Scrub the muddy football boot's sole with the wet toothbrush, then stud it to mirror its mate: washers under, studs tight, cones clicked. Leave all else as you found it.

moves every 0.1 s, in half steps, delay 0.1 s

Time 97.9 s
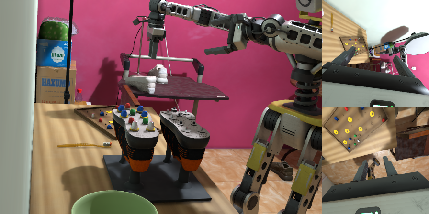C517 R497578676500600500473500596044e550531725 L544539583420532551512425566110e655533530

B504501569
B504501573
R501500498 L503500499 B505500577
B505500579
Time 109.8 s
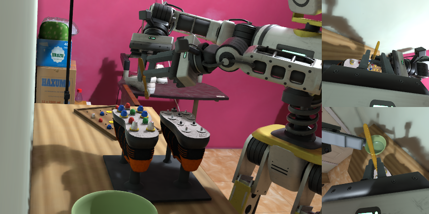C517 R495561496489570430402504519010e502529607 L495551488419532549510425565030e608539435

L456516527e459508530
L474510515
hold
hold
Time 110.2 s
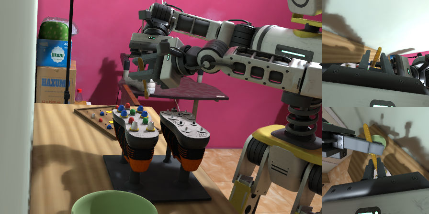C517 R495561496489570429402504519010e502529607 L487554493419533549509425565030e600539441

hold
L500500500500500500470
hold
hold
hold
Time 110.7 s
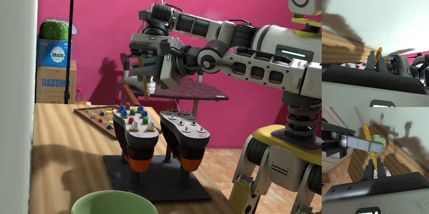C517 R495561496489570430402504519010e502529607 L487554493419533549509425565008e600539441

hold
hold
R500500500499500502530
hold
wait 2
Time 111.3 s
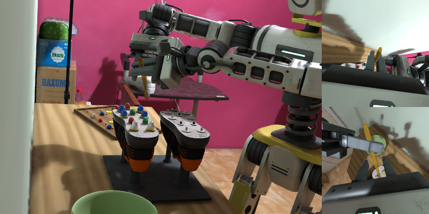C517 R495561496489570429402503519040e502529607 L487554493419533549509425565007e600539441

R500492509
R504474526
R506462537
R507460540
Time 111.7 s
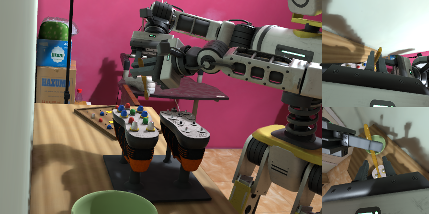C517 R495559499489570429402503519040e503529610 L487554493419533549509425565007e600539441

R507470529
R503486514 L500500500
hold
hold
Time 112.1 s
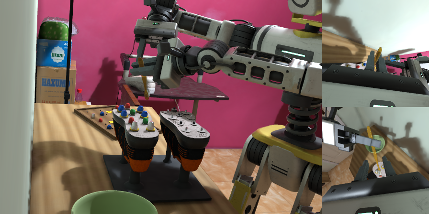C517 R496553505488570429402503519040e506529615 L487554493419533549509425565007e600539441

B499500499
B495500492
B489500479
L500498504 B481501465
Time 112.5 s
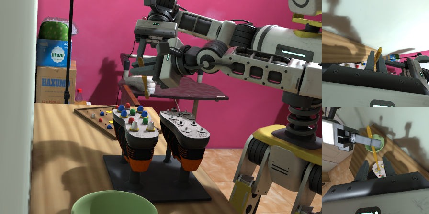C517 R496553508487570430402503520040e507529617 L487555496420533550510425565007e599539442

R500498504500500500500 B474501452
B469501441
R501498503 L501500503 B465502433
B463503430
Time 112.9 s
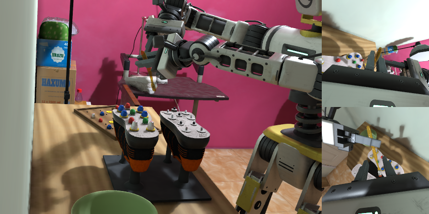C517 R501553535477570432407503535040e526529638 L490554525429533562520425563007e593539452

L502498501 B463503429
B464502432
R500500500 B468502438
B473501448
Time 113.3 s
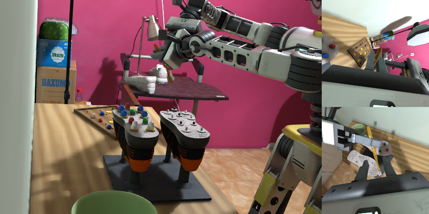C517 R514553570463570439416503554040e560529665 L501554562444533576533425557007e586539470

B479501459
R497502497 B486501473
R497502497 L497502497 B493500488
R498502495 L498502495 B496500502
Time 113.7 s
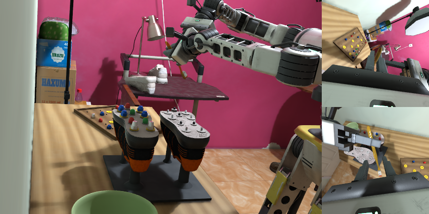C517 R524553587456570443423503563040e584529678 L510554580452533582539425553007e583539480

R497502497 L498502495 B495500512
B493500513
hold
hold
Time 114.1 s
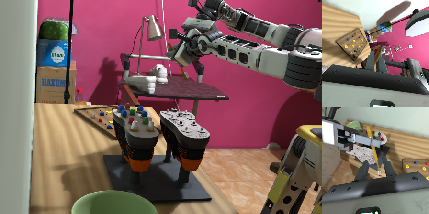C517 R525553583458570442421503561040e583529677 L512554576450533580538425554007e588540479

hold
hold
hold
hold
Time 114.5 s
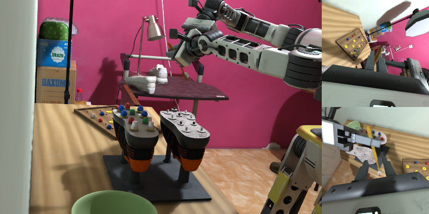C517 R525553583458570442421503561040e583529677 L512554576450533580538425554007e588540479

hold
L495494472494494513500
L488490442487486525500
L485486430483482530500
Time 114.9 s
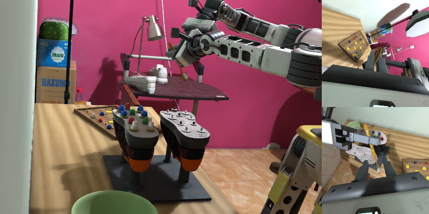C517 R525553584458570442421503561040e583529677 L511554572445532578541429558007e589538477

L487488434481484529500
L489488434480486526500e524518460
L485488419476480531500e526560455
Re500500500 L477486392468472538500e533562453
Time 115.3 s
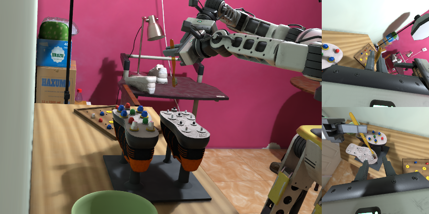C517 R525553584458570442421503561040e583529677 L508551557430529565546449572007e594533468

R497500492498506495500 L476488379462468542500
R491502476493514482500 L478494375458468541500
R483506460488524468500 L478504375455466537500
R476508444485536459500 L478516375453464534500
